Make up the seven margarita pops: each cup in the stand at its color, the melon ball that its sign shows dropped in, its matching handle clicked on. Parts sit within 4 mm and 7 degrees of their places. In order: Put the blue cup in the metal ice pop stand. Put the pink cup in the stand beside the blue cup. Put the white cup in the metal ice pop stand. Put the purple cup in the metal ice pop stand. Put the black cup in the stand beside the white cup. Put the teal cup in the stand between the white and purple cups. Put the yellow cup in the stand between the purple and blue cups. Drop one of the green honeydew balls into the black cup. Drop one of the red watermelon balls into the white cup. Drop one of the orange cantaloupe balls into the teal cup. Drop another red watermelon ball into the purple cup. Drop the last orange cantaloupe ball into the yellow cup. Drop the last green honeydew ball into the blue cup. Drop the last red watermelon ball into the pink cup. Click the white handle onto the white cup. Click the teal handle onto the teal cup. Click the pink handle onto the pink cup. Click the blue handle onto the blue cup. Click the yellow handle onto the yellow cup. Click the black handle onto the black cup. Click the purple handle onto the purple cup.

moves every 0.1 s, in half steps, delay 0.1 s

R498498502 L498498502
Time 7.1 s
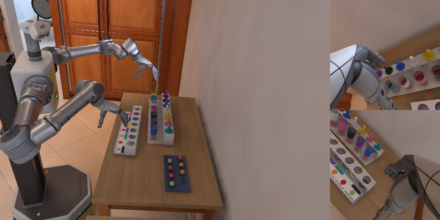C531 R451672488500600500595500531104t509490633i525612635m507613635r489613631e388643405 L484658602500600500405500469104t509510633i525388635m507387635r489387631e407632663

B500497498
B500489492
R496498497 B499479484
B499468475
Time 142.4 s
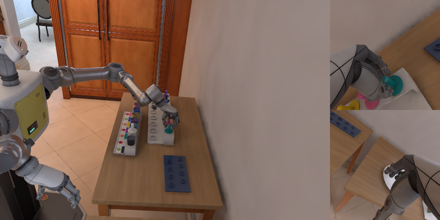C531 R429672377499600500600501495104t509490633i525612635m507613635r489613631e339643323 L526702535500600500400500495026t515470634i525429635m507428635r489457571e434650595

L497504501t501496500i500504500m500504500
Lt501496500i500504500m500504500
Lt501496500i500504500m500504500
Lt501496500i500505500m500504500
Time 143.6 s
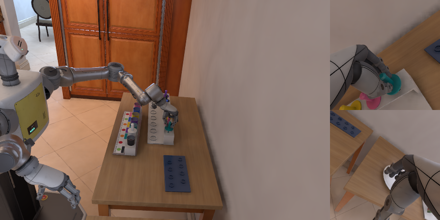C531 R429672377499600500600501495104t509490633i525612635m507613635r489613631e339643323 L526697534500600500400500496009t516463634i526437636m507439635r489457570e434647595

L453420503500502500500t501491497i499506498m500504498r500500497
L429440503500512500500t501490497i499508498r500500497
L407468502499522502500t501488496i499508497m499505497r500500497
L396490502499522502500t501487496i498508497m499505497r500499497
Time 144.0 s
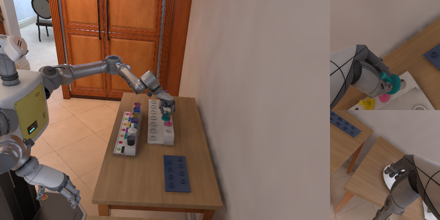C531 R429672377499600500600501495104t509490633i525612635m507613635r489613631e339643323 L517681534501600500400501499008t517462634i526436636m507439635r489457566e430638601

L394500501499520502500t501486496i498509497r500499497e444482552
L393506500499520502500t501486496
L393506500501520503500t501487496m500504499r500499498
L399506501501518503500t501487496
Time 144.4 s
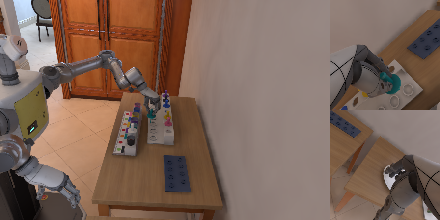C531 R429672377499600500600501495104t509490633i525612635m507613635r489613631e339643323 L495680534501600500401501515007t517461634i526436636m506440634r489456562e417634612

L408504500499518502500t501487496r500499499
L429504501499514502500t501487495r500498499
L452504500499508502500t501487495
L476502500499504502500t500489497i498509497m500502499
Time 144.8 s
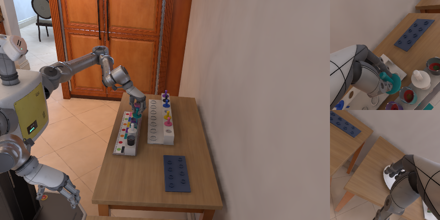C531 R428672377499600500600501495104t509490633i525612635m507613635r489613631e339643323 L476681534501600500404501527006t517461634i526436636m506440634r489454561e406632619

Lt500491497i498508497
Lt500492497m500501499
L497498501499500502500t500491497
Lt500491497
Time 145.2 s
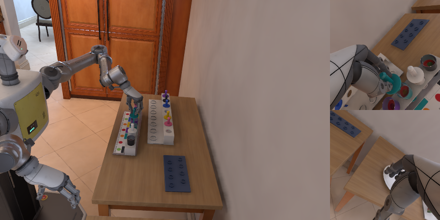C531 R429672377499600500600501495104t509490633i525612635m507613635r489613631e339643323 L473681534500600500404500528007t517461634i526437636m506440634r489453560e405632620

Lt500491498
L497500501t500491498
L498508504496500498500t500490497m500501500
L497520503493500497500t500490497
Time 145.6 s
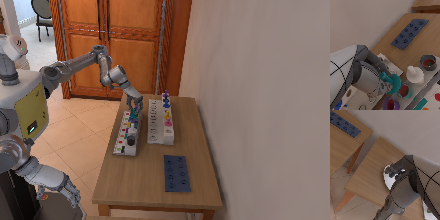C531 R429672377499600500600501495104t509490633i525612635m507613635r489613631e339643323 L473681534500600500404500528007t517462634i526437636m506440634r489453560e405631620

L496534505494500495500t500490497
L496546505t500491497
L497548503t500491497
L497542501t500491497e504522502
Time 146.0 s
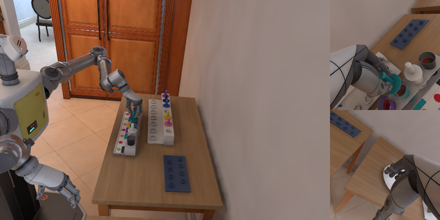C531 R428672377499600500600501495104t509490633i525612635m507613635r489613631e339643323 L473688534502600496404503528007t517461634i526436636m506440634r489453560e402636622

L498534499t500491497e504516500
L498526499t500491497
L497516501t500491497
Lt500491497
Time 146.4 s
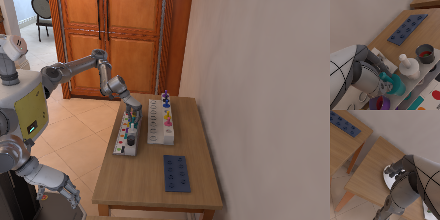C531 R428673377499600500600501495104t509490633i525612635m507613635r489613631e339643323 L473697534502600496404503528007t517461634i526436636m506440634r489453560e403640622

Lt500491497
Lt499491498
L499502502t499491498
L499508502t499491498
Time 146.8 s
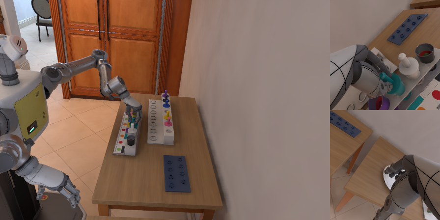C531 R428672377499600500600501495104t509490633i525612635m507613635r489613631e339643323 L473697534502600496404503528007t517462634i526437636m506440634r489453560e403640622

L497516501t500490497
L497524501t500488496i498508497
L499530502t500487495i498509497m500502499
L499532502t500487495
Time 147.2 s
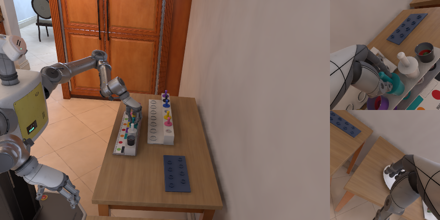C531 R428672377500600500600500495104t509490633i525612635m507613635r489613631e339643323 L473699534503600496404504528006t517461634i526437635m506440634r489453560e403642622

L498536504499500502500t501486496i498508498m500504499
L500538504t501486496
L501534503t501486496
L501522503t501487496m500504498
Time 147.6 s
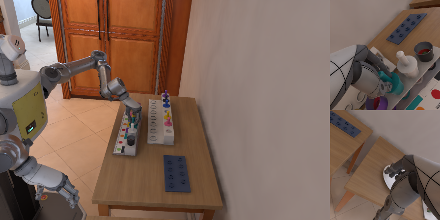C531 R428672377500600500600500495104t509490633i525612635m507613635r489613631e340642323 L472699534503600496404504529006t517461633i526437636m506440634r489453560e403642622

L501508503t501487496
L501494503t501487496
L499484502t501486496
L495484502t501487496
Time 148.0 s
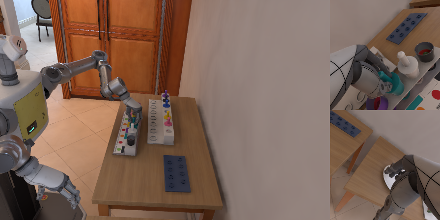C531 R429673377499600500600501495104t509490633i525612635m507613635r489613631e340642323 L473699534502600496404503528006t517461633i526437636m506440634r489453560e403642622

L493488501t501491498i499507498m500502499
Lt501492498
Lt501491497
Lt501491497
